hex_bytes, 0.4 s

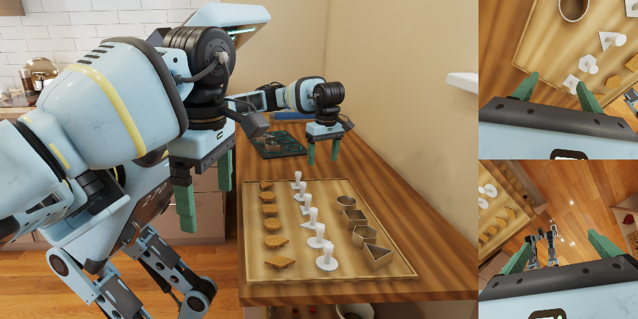R -52 253 425, 0 100 0, -37 0 -93, 110. L 256 426 963, 0 100 1, -94 0 -35, 75. Base. Camera 549, -1 40 92, 100 2 0

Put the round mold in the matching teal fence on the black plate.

800800800800800800000C667F58A880080080051E800800800
